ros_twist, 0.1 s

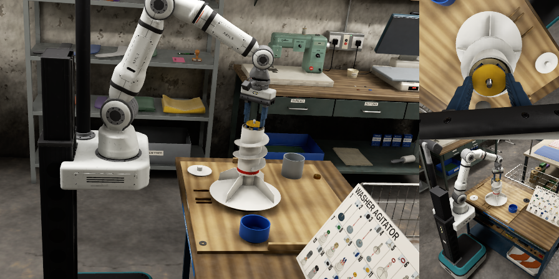R 519 -103 318, -1 0 -100, -79 61 1, 49. Base. Camera 88 -1752 917, 16 91 -37, 99 -13 9

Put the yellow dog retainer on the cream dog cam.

twist: {linear: {x: 0.000, y: 0.000, z: 0.000}, angular: {x: 0.00, y: 0.00, z: 0.00}}
gripper: {position: 0.063}
cmd_vel: {linear: {x: 0.000, y: 0.000}, angular: {z: 0.00}}
